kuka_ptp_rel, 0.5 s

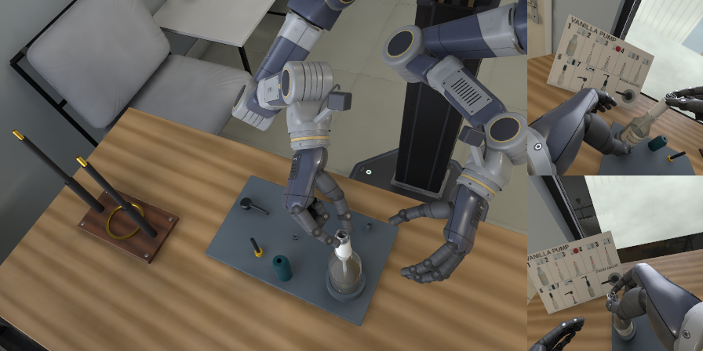R joints 26 50 -51 114 27 -82 86, 530 -18 240, 26 70 -67, 94 -34 1, 5, tips 16 33 124, 16 61 126, 7 44 67, -10 42 60, -21 41 54. L joints -86 57 105 128 5 -67 2, 479 70 162, 46 -73 -50, -85 -53 0, 76, tips 15 -1 124, 21 -92 126, 4 -93 125, -12 -93 122, -28 -94 108. Torso joints 552. Base. Camera 773 108 842, -40 -39 -83, -46 87 -19

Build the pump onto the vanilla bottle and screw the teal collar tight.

R: PTP_REL {A1 0.26, A2 0.05, A3 0.22, A4 0.12, A5 0.34, A6 -0.13, A7 -0.27}
R: GRIP(7.7)
R: SET_thumb({thumb_x -0.7, thumb_y -6.6, thumb_z 1.0})
R: SET_index({index_x -0.7, index_y 7.3, index_z 1.1})
L: GRIP(76.1)
